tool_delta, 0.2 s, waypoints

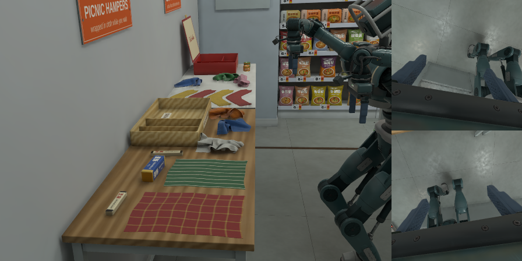R 450 414 1985, 0 100 0, 6 0 100, 110. L 556 469 1413, 0 100 0, 6 0 100, 110. Base. Camera 706, -1 34 94, 100 4 0

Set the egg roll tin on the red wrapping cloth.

R500500500 L500500500 B511516499
